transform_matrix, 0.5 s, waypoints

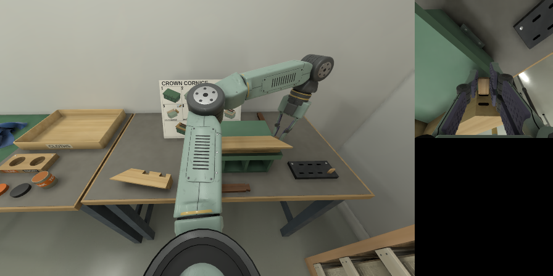R 639 -328 966, -15 18 -97, -74 -67 -1, 19. Base. Camera 238 -7 1351, 72 -6 -69, -8 -100 0
matrix: 0.652 -0.742 -0.154 0.639 -0.720 -0.670 0.181 -0.328 -0.237 -0.007 -0.971 0.966; gripper: 0.019
base: 0.000 0.000 0.000

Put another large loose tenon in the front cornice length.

matrix: 0.651 -0.743 -0.156 0.637 -0.721 -0.670 0.179 -0.326 -0.237 -0.005 -0.971 0.958; gripper: 0.000
base: -0.001 0.000 0.000
